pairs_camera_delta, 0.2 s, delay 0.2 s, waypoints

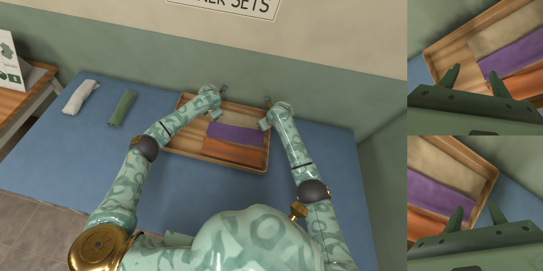R 291 -52 947, 7 12 99, 87 -49 0, 55. L 35 -110 941, 6 12 99, 58 80 -14, 67. Base. Camera 874, 5 -53 -85

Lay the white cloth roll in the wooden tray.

R: position x=-3 y=+3 z=-14 rotation rx=+0.3 ry=+1.9 rz=+16.0 grip=+15 | L: position x=-4 y=+3 z=-2 rotation rx=-0.8 ry=-2.0 rz=-15.5 grip=+9 | base forward=+0 left=+0 turn_left=+0.0
